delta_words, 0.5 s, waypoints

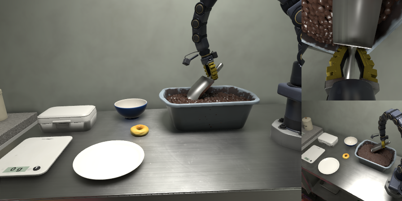R 259 151 858, 33 94 -7, -18 14 97, 10. Camera 330, -1 28 96, 100 4 0

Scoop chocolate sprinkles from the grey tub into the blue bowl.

R left 21 down 21 near 6 tipnear 2 tipleft 5 close 9
